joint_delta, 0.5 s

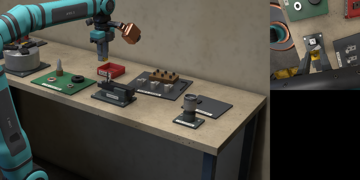R joints -27 -17 108 0 88 82, 441 192 1032, 1 0 -100, 82 58 1, 24. Base. Camera -114 -1484 1679, 35 84 -41, 93 -38 2

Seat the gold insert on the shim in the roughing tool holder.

R489493588505424521476 B500500500
